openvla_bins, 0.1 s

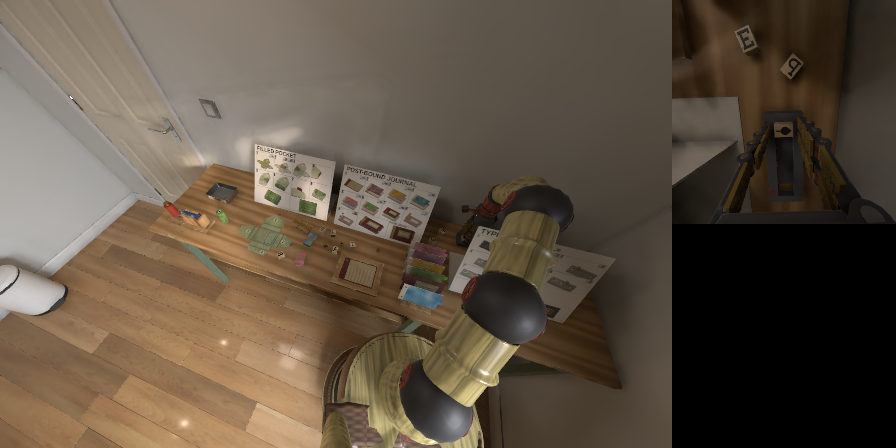R 607 56 1044, 0 59 81, 30 -77 56, 45. Base. Camera 928, 0 -58 -81

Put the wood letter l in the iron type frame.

128 126 125 128 128 128 86 128 128 128
